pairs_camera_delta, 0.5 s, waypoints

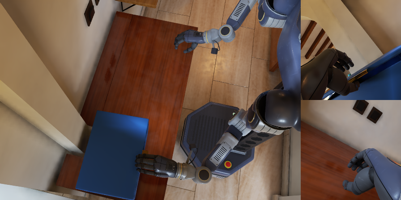R 156 -259 1338, -45 39 81, -87 -41 -28, 35, tips 15 22 124, 21 71 125, 4 72 125, -13 72 122, -28 74 109. L -32 239 1050, -86 3 51, 48 41 78, 40, tips 15 -19 124, 21 -74 125, 4 -74 125, -12 -75 122, -28 -77 110. Base. Camera 1233, 2 -37 -93

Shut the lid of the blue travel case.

R: grip=-1 thumb thumb_x=+0 thumb_y=-1 thumb_z=+0 index index_x=+0 index_y=+0 index_z=+0 middle middle_x=+0 middle_y=+0 middle_z=+0 ring ring_x=+0 ring_y=+0 ring_z=+0 little little_x=+0 little_y=+0 little_z=+0 | L: position x=+0 y=+7 z=+17 rotation rx=-0.1 ry=+1.1 rz=-0.5 grip=-1 thumb thumb_x=+0 thumb_y=+0 thumb_z=+0 middle middle_x=+0 middle_y=-1 middle_z=+0 ring ring_x=+0 ring_y=+0 ring_z=+0 little little_x=+0 little_y=+0 little_z=+0 | base forward=+0 left=+0 turn_left=+0.0
